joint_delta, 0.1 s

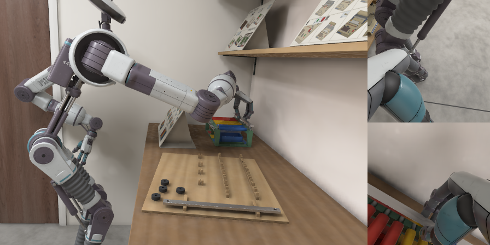R joints 90 22 -59 81 28 -89 64, 915 -86 950, 1 -1 -100, 94 -35 1, 14, tips 22 40 153, 34 74 155, 9 75 154. L joints -34 35 8 128 50 -87 -62, -4 355 619, -53 33 -78, -1 92 40, 119, tips 21 14 152, 30 -130 154, 6 -130 154. Torso joints 454. Base. Camera -115 -1417 1280, 42 88 -23, 91 -42 6

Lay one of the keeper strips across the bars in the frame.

R499500500500499501500486t503527490i498485495m499488495 Li500500500m500500500 B500500500
